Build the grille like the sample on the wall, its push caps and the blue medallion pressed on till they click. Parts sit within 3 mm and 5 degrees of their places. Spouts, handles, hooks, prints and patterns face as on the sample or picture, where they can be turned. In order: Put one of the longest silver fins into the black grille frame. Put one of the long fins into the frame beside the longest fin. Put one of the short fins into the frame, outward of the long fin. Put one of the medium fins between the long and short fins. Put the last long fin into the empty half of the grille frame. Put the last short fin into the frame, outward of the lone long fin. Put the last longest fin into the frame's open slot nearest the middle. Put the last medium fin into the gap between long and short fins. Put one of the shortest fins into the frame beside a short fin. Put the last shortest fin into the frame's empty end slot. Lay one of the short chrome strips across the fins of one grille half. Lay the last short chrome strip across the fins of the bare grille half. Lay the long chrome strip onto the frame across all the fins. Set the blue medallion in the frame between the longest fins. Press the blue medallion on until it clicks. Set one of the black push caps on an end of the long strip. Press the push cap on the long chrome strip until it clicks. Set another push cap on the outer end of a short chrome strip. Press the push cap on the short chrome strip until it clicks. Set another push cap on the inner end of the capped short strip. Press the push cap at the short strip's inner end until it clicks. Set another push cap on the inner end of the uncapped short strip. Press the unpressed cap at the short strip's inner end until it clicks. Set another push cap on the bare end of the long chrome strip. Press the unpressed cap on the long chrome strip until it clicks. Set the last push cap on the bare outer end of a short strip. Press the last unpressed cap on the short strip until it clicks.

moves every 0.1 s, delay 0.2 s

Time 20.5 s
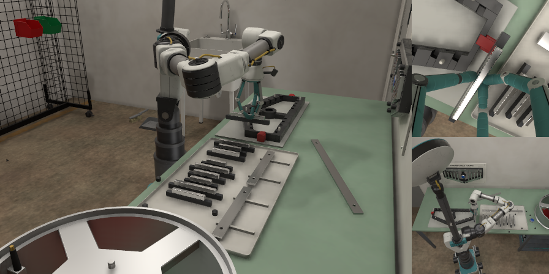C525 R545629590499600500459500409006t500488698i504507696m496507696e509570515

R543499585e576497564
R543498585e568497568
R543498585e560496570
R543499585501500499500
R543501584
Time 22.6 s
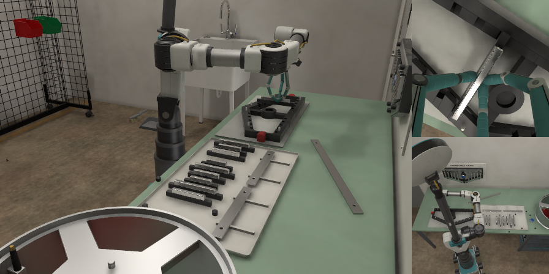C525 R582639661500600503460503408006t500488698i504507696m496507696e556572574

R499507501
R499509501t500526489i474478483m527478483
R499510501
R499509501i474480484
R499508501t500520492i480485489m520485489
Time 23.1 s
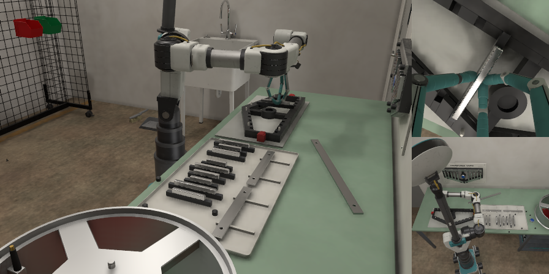C525 R582642661500600503460503408006t500488698i504507696m496507696e556574574

R499505501t500507498i493495497m507495497
Rt500499500i501500500m499500500
Rt500499500i501501500m499501500
Rt500499500i501501500m499501500
Rt500499500i502501500m498501500
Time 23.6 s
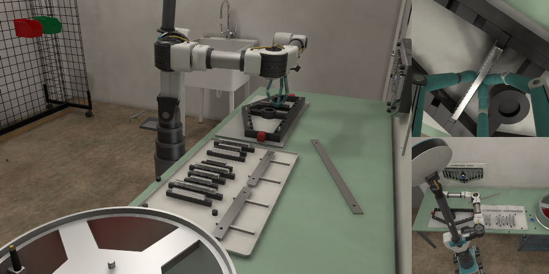C525 R582645661500600503460503408010t500486699i505508697m494508697e556575574

Rt500496500i503501500m497501500
Ri503501500m497501500
Rt500498500
Rt500499500i505501501m495501501
R500498501t500499501i507500502m494500502
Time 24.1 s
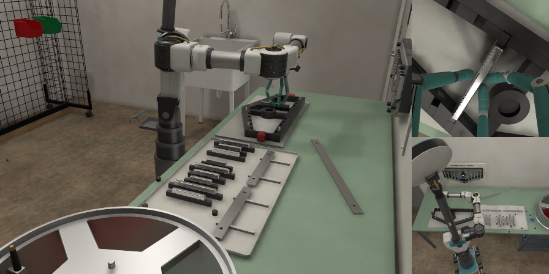C525 R582645661500600503460503408017t500482699i509510697m491510697e556575574

R499490501t500498501i507500502m493500502
R498480499t500496501i506501502m494501502
R492466489t500497500i504501501m495501501
R484458474
R473461455i502500500
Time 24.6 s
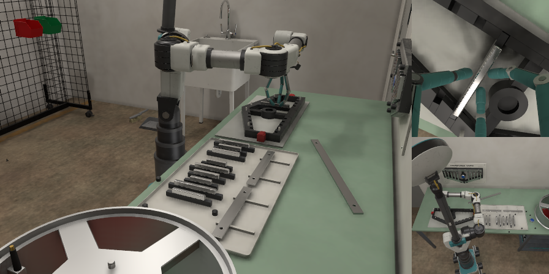C525 R582640660501600503460503408029t500478700i518511699m482511700e556573573

R463470439
R457483429499500501500
R454491424
R453497423e451501427
R452499423
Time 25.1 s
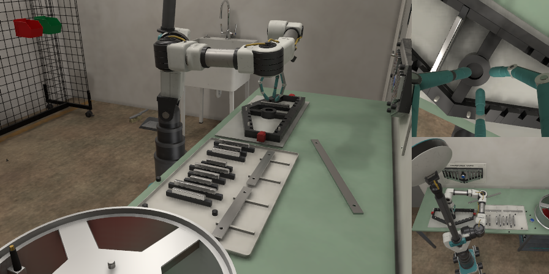C525 R569629638501600503460503408032t500478699i519511700m481511700e546569551

R453499423498500501500
R453499423
R453499423
R453499423
R452499423
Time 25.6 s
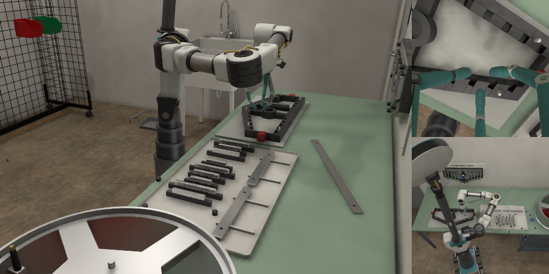C525 R552629607501600502460502408032t500478699i519511700m481511700e522570523

R453500423
R454503424498500501500
R456507427
R461516437
R468524451
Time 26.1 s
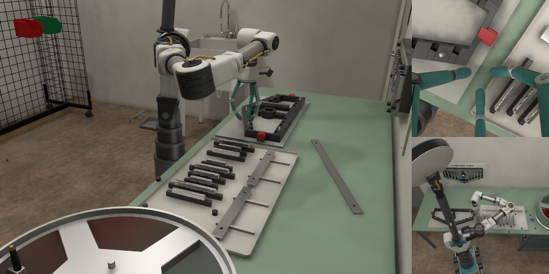C525 R535630577500600501460501408032t500478699i519511700m481511700e484572505

R478527469
R488525483
R494517494499501500500
hold
hold
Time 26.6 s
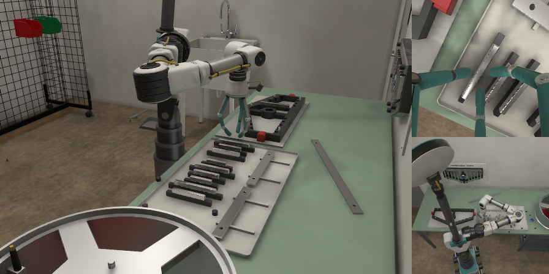C525 R527640564500600501460500408032t500478699i519511700m481511700e462572503

R499500501
hold
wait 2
R499505501
R498510500
R498516500
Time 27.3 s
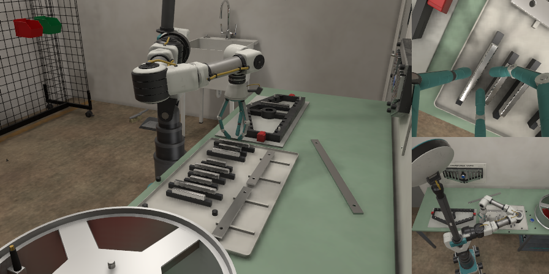C525 R526641563500600500459500409032t500478699i519511700m481511700e462573503

R499518501
R499516501
R499513501t500503500i497499500m503498500
Rt500508500i493496500m505497500
Rt500505500i496498500
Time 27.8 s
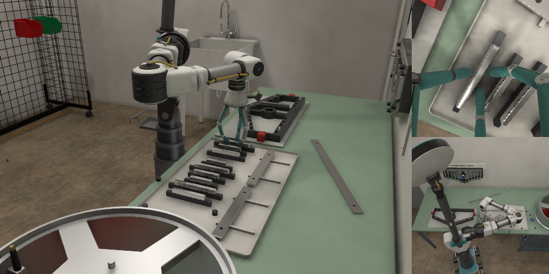C525 R526647563500600500459500409031t500478699i519511699m481511700e461573503

Rt500505500i496497500m505497500
Rt500501500i499499500m501499500
Rt500519493i477487490m523487490
Rt500535483i457475475m542476475
Rt500543477i451471466m549471466
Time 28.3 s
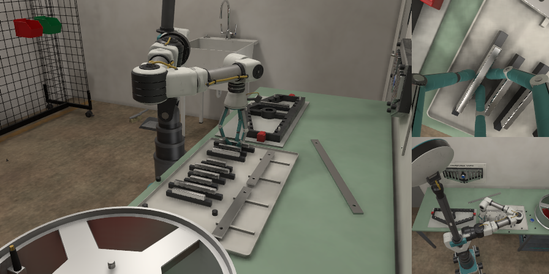C525 R526648563500600500459500409013t500486699i510507699m490507699e461573503

R500498502t500538481i461473473m539474473
R500490502t500536483i463473474m538474474
R500479503t500535484i463473475m537473475
R504462507
R509449516t500534484i464474476m536474476
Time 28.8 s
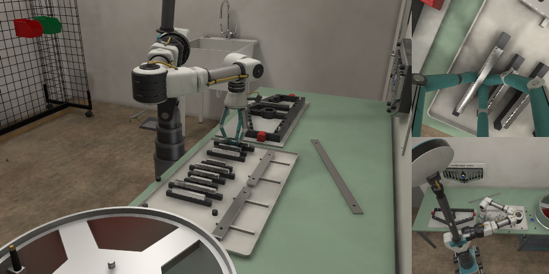C525 R526646563500600500459500409005t500489697i503507696m496507696e461573503

R520450535i465474477m535475477e555495502
R530460553t500533485e580494507
R537475568i466475477e600493517
R541486576e607493528
R542494580e605494538
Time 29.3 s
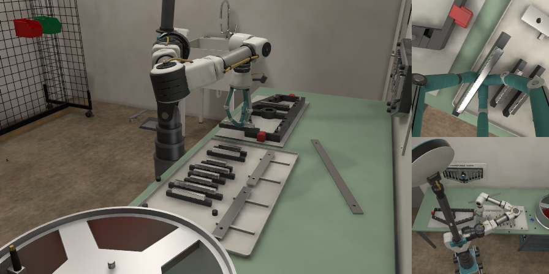C525 R532632573500600500459500409006t500489697i503507696m496507696e475572504

R542497581i466475478m534475478
R543498581
R543498581
R543499581
R543499580501499499500
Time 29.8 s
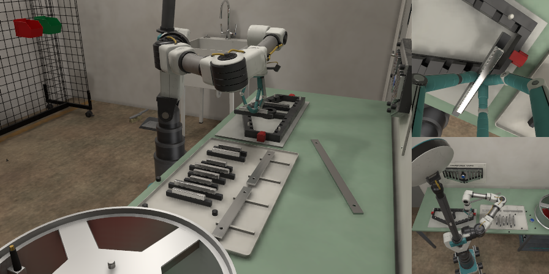C525 R551629606499600500459499409006t500489697i503507696m496507696e523569524

R543499580t500532485e558496568
R543499580e551495569
R543499580501500499500
R543500580t500533485
R543501579i465474477m535475477
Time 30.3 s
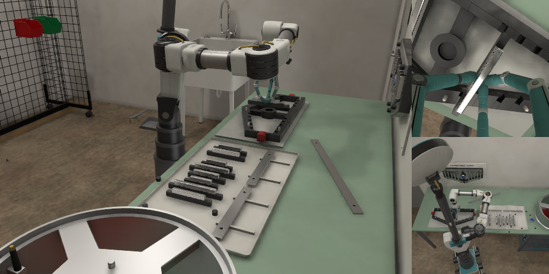C525 R568629637499600500460500408006t500489697i503507696m496507696e547568552

R542503577501500499500
R537510568
R530516556i466475477
R519521537
R510521520i466475478m534475478
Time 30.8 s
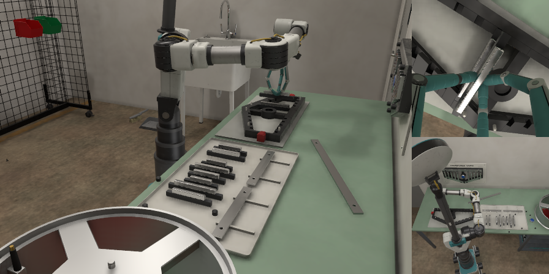C525 R582631663499600500460500408006t500489697i503507696m496507696e557567576

R503515508
hold
hold
hold
hold
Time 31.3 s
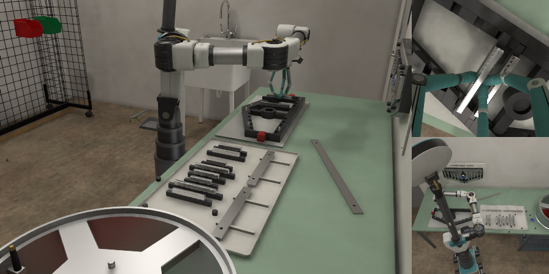C525 R586638670500600501460501408006t500489697i503507696m496507696e559571585

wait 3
R499499500
hold
hold
R499502502500499500500
R500504503499498501500
R500506503
R500506502
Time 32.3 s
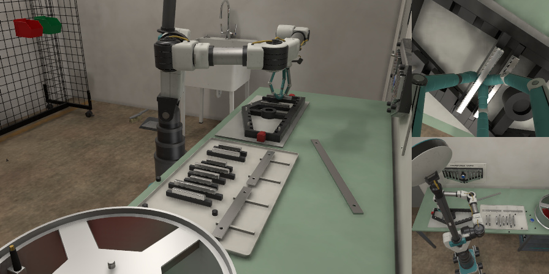C525 R586638670500600501460501408006t500489697i503507696m496507696e559571584

R499506501
R499507501
R499509501
R499510501
R499509501
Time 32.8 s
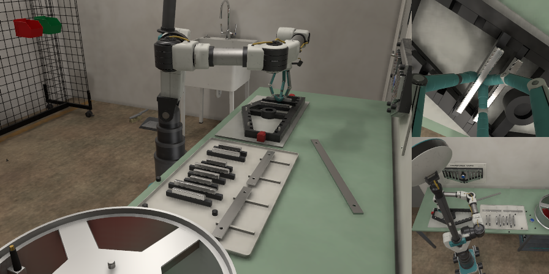C525 R586641670499600500461500408006t500489697i503507696m496507696e559573585

R499508501t500525490i474481485m526481485
Rt500509497i491493496m509493496
Rt500499500i501500500m499500500
Rt500499500i501501500m499501500
Rt500499500i501501500m499501500
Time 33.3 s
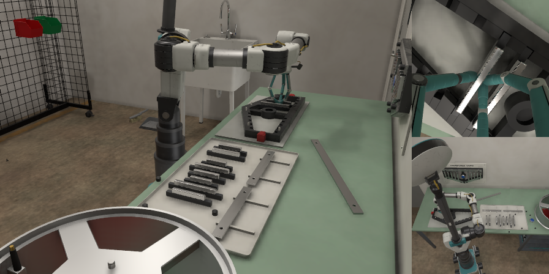C525 R586645670499600500461500408008t500487698i504508697m495508697e559574585

Rt500499500i501501500m499501500
Rt500497500i502501500m498501500
hold
Ri504501500m497501500
Rt500498500i507501501m494501501
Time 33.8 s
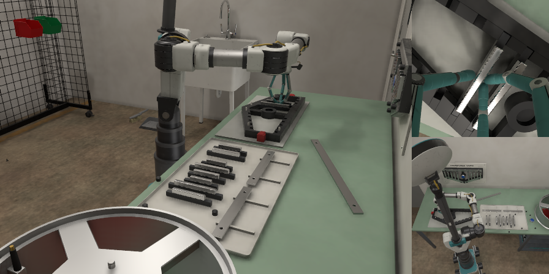C525 R586645670499600500461500408015t500484698i507510697m492510697e559574585

R499497501t500498501i508500502m492500502
R499489501t500498501i507500502m493500502
R498479499t500496501i506501501m494501501
R491465487i504501501
R482457471
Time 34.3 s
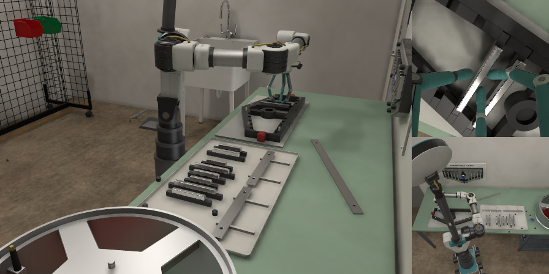C525 R586642670499600500461500408026t500480699i516511699m483510699e559573585

R470461450m499500500
R461472435i501500500
R456485424
R453493420499500500500
R452497419e457501419
